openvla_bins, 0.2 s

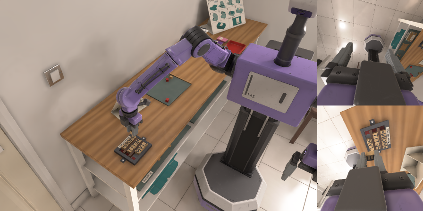R -119 115 1060, 0 70 71, -75 -47 46, 24. L 380 203 595, 0 71 71, -82 -40 40, 94. Base. Camera 1033, 0 -71 -71

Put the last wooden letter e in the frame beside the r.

128 154 148 128 123 123 50 128 128 128 128 128 128 255 128 128 128
